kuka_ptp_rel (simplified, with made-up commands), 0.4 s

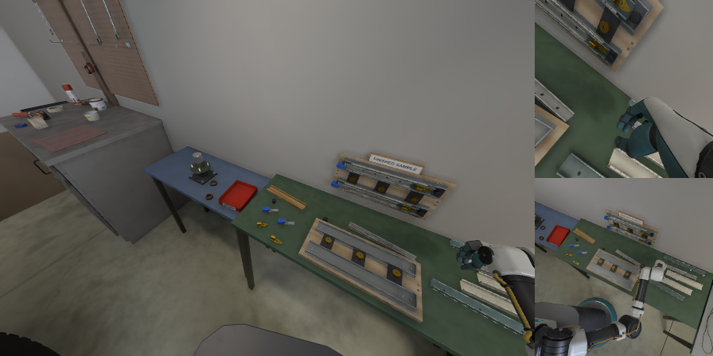R joints 13 48 79 39 -59 13, 480 -578 90, 0 0 -100, 94 -33 0, 11, tips 15 34 125, 23 60 125, 7 60 125, -10 40 66, -21 39 59. Torso joints 445. Base. Camera 75 12 698, 75 16 -64, 20 -98 0

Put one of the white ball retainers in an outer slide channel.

PTP_REL {A1 0.23, A2 0.05, A3 -0.75, A4 0.48, A5 0.33, A6 -0.59}
GRIP(11.4)
SET_base({forward -2.4, left -31.0, turn_left -0.06})
